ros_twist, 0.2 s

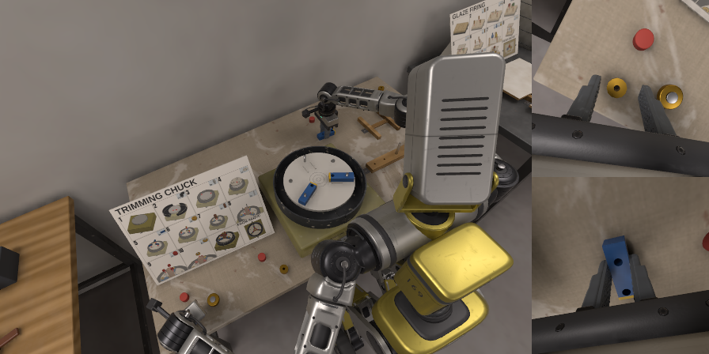R 601 -112 19, 0 0 -100, 100 -4 0, 23. L 157 622 47, 36 12 -93, 31 -95 0, 48. Base. Camera -108 385 895, 57 -16 -80, -42 -90 -12

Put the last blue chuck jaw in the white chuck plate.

right_twist: {linear: {x: -0.002, y: 0.000, z: 0.017}, angular: {x: 0.00, y: 0.00, z: 0.00}}
right_gripper: {position: 0.013}
left_twist: {linear: {x: 0.000, y: 0.000, z: 0.000}, angular: {x: 0.00, y: 0.00, z: 0.00}}
left_gripper: {position: 0.048}
cmd_vel: {linear: {x: 0.000, y: 0.000}, angular: {z: 0.00}}
